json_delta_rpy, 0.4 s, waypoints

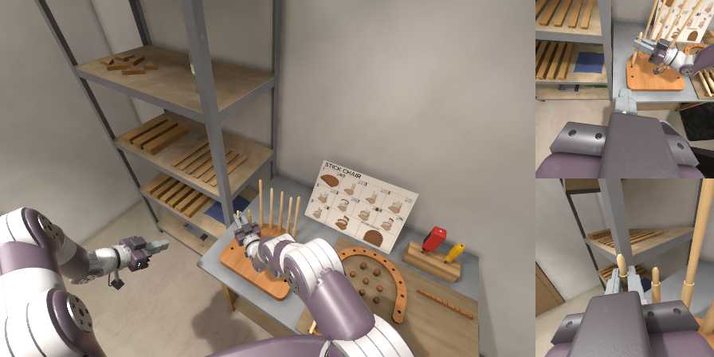R 655 -32 970, 97 26 0, 26 -97 0, 15. L 510 224 1074, 50 -65 -57, -81 -59 -3, 0. Base. Camera 25 -16 1774, 71 -16 -69, -22 -98 0

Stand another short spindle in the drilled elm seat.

{"right": {"position": {"x": -0.2, "y": 0.1, "z": -5.4}, "grip": 0.00}, "left": {"position": {"x": 0.3, "y": 0.1, "z": -0.2}, "rotation": {"roll": 0.1, "pitch": 0.0, "yaw": 0.0}}, "base": {"forward": 0.4, "left": -0.5, "turn_left": 0.0}}
